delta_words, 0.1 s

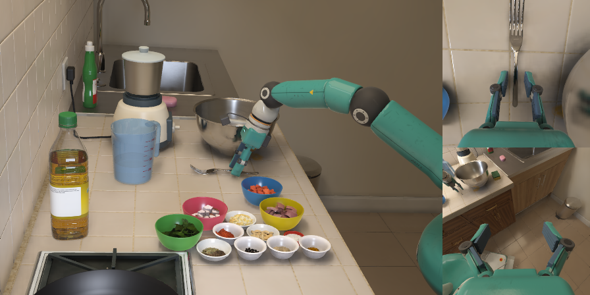R 768 388 1756, -77 52 37, 44 3 90, 96. L 94 676 1526, -35 94 2, -10 -6 99, 32. Camera 696, 3 38 93, 100 -8 0

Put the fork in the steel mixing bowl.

R right 0 L right 0 tipaway 0 close 32
